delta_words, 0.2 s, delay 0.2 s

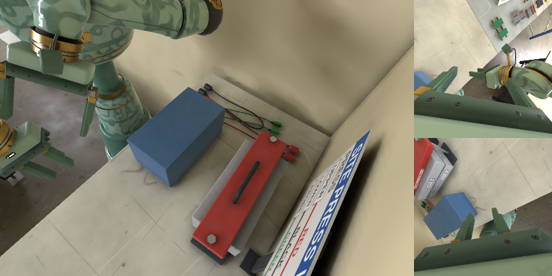R -325 492 228, 38 92 2, -81 34 -47, 40. L -275 337 249, -35 79 -50, -92 -40 0, 110. Base. Camera 742, 3 84 54, 100 -3 0

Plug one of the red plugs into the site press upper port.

R down 35 L down 35
